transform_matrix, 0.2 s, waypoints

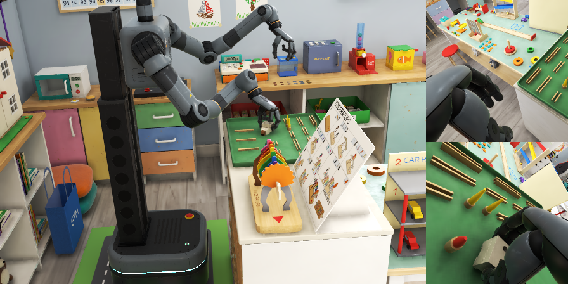R 534 -32 32, -8 -15 -99, 89 -47 0, 40, tips 17 18 123, 26 74 124, 6 73 125, -13 40 63. L 633 275 255, -22 -24 -95, -92 36 12, 42, tips 17 -17 124, 26 -76 125, 6 -76 124, -13 -40 66. Base. Camera 344 -1961 814, -2 92 -40, 100 0 -6
right matrix: 0.458 0.885 -0.080 0.534 0.872 -0.465 -0.153 -0.032 -0.172 0.000 -0.985 0.032; gripper: 0.040; thumb: 0.017 0.018 0.123; index: 0.026 0.074 0.124; middle: 0.006 0.073 0.125; ring: -0.013 0.040 0.063
left matrix: -0.314 -0.925 -0.215 0.633 -0.900 0.362 -0.243 0.275 0.302 0.118 -0.946 0.255; gripper: 0.042; thumb: 0.017 -0.017 0.124; index: 0.026 -0.076 0.125; middle: 0.006 -0.076 0.124; ring: -0.013 -0.040 0.066
base: 0.000 0.000 0.000

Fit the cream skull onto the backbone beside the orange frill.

right matrix: 0.458 0.885 -0.080 0.534 0.872 -0.465 -0.152 -0.032 -0.172 0.000 -0.985 0.049; gripper: 0.025; thumb: 0.019 0.038 0.119; index: 0.025 0.063 0.122; middle: 0.006 0.062 0.122; ring: -0.013 0.040 0.061
left matrix: -0.314 -0.925 -0.215 0.633 -0.900 0.362 -0.243 0.275 0.302 0.117 -0.946 0.255; index: 0.027 -0.076 0.125; middle: 0.006 -0.077 0.124
